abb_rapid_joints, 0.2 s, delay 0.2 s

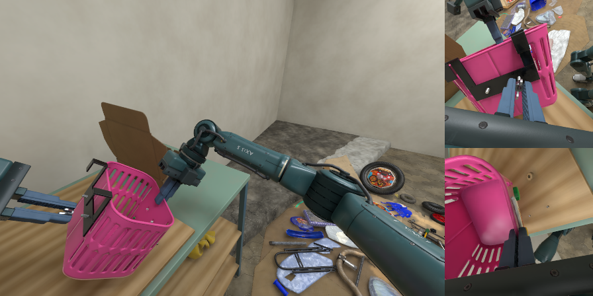R joints 76 8 -67 66 -73 81 -151, 484 99 162, -30 63 -72, 31 -65 -70, 2. L joints 108 88 -93 126 120 -62 -64, 382 238 248, 30 -64 -71, -91 2 -41, 12. Torso joints 379. Base. Camera 120 -12 504, 87 -12 -48, -13 -99 0
T_ROB_R: MoveAbsJ [75.7,8.3,-67.3,66.2,-72.9,80.8,-151.5], vmax, fine, tool0;
T_ROB_R: g_MoveTo 2.1;
T_ROB_L: MoveAbsJ [108.2,88.2,-93.2,126.1,119.7,-61.6,-64.3], vmax, fine, tool0;
T_ROB_L: g_MoveTo 12.3;
Set_torso [378.8];
Set_base [0.0,0.0,0.0];

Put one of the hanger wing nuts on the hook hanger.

T_ROB_R: MoveAbsJ [75.5,8.5,-67.0,66.2,-72.6,80.7,-151.7], vmax, fine, tool0;
T_ROB_R: g_MoveTo 0.0;
T_ROB_L: MoveAbsJ [106.5,87.1,-94.3,126.7,117.8,-58.8,-63.9], vmax, fine, tool0;
T_ROB_L: g_MoveTo 0.0;
